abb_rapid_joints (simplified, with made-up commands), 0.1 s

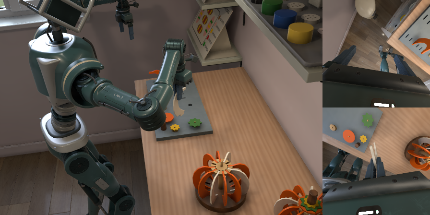R joints 104 77 -86 122 -78 103 27, 353 -331 1117, 1 1 -100, 33 -94 0, 5. L joints 107 64 -97 99 -81 98 -145, 453 344 1106, 0 0 -100, 0 -100 0, 110. Torso joints 451. Base. Camera -226 -1319 1902, 37 72 -59, 86 -50 -7
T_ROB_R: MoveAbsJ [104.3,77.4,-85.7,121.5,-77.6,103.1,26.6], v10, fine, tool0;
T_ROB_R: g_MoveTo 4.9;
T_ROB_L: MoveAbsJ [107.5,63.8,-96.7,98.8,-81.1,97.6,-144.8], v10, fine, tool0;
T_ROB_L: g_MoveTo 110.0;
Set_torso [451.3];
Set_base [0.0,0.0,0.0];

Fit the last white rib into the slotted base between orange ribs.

T_ROB_R: MoveAbsJ [104.1,85.5,-84.7,120.0,-79.1,106.0,36.5], v400, fine, tool0;
T_ROB_R: g_MoveTo 0.0;
T_ROB_L: MoveAbsJ [107.5,63.8,-96.7,98.7,-81.1,97.6,-144.8], v10, fine, tool0;
